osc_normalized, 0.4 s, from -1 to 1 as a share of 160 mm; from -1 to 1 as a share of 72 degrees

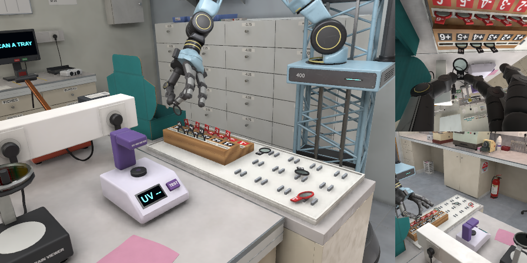R 716 -251 174, 63 11 -77, 4 98 17, 13, tips 0 -21 175, 30 94 176, 0 15 178, -30 94 176. Camera 1427 468 430, -70 -62 -35, -65 76 -5

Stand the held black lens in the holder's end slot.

[-0.054, -0.193, -0.164, 0.053, -0.101, -0.043, 1.00, 0.000, 0.000, 0.000, 0.000, 0.000, 0.000, 0.000, 0.000, 0.000, 0.000, 0.000, 0.000]
